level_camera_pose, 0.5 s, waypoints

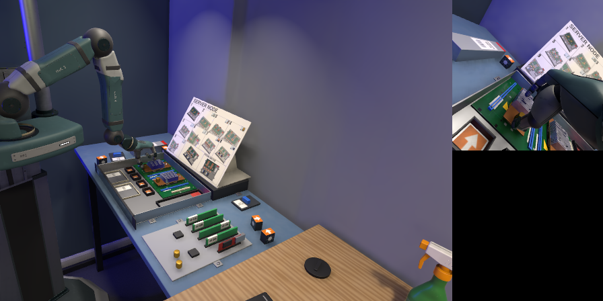R -299 646 1280, 22 95 21, 68 -30 67, 39, tips 12 4 124, 15 74 125, 6 43 74. Base. Camera 1548, 4 40 92, 100 -9 0
R425662570522595521568470567039t500500500i500500500m500500500 B500500500

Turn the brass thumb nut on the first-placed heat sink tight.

R433658566523595520572469562017t503521499
